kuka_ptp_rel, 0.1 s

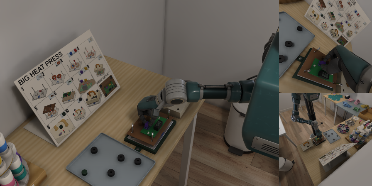R joints 2 31 -27 108 4 -66 42, 472 -171 77, 0 -1 -100, 99 -10 0, 2, tips 16 35 124, 16 58 125, 7 45 63, -10 43 56, -22 42 51. Torso joints 843. Base. Camera 73 631 1024, 35 -66 -66, -88 -47 -1

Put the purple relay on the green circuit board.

PTP_REL {A1 -0.01, A2 -0.05, A3 -0.02, A4 -0.20, A5 -0.06, A6 0.19, A7 0.00}
GRIP(0.0)
